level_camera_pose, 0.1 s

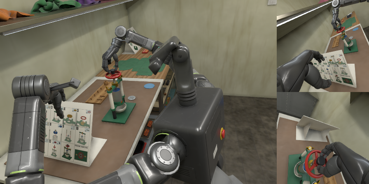R -199 414 1062, 1 100 0, -83 1 -55, 29, tips 15 25 124, 24 70 125, 6 69 126, -10 40 66, -22 40 59. L -319 352 582, -8 96 29, 26 30 -92, 66, tips 15 -6 124, 24 -87 125, 7 -88 125, -10 -41 66, -21 -39 60. Base. Camera 736, -5 48 88, 99 10 0
R450603516501600500417501445029t500500500i500500500m500500500r500500500l500500500 L420588396492596529526530408066t500500500i500500500m500500500r500500500l500500500 B500500500

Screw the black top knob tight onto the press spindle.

R450603515501600500435500424022t500504500i500496500m500494500r500500501l500500499
